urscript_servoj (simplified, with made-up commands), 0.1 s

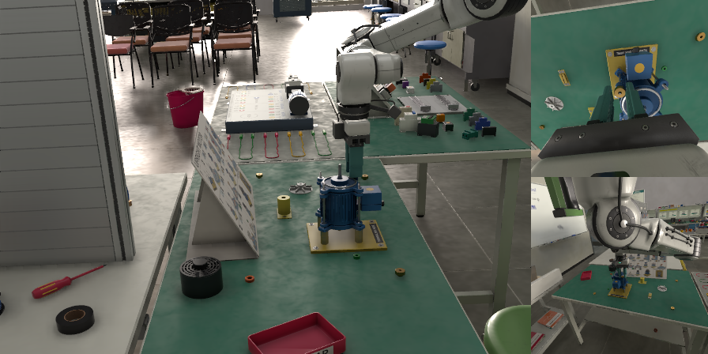R joints 48 69 -109 139 62 -94 90, 661 105 888, 0 0 -100, -6 100 0, 25. Torso joints 449. Base. Camera 866 1382 1369, 0 -93 -36, -100 2 -5
servoj([0.8406, 1.1985, -1.8992, 2.4310, 1.0866, -1.6476, 1.5711])
rq_move(188)
set_torso([0.449])
set_base([0.000, 0.000, 0.0000])

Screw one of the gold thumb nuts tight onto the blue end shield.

servoj([0.8141, 1.2900, -1.9421, 2.4308, 1.1113, -1.5517, 1.1006])
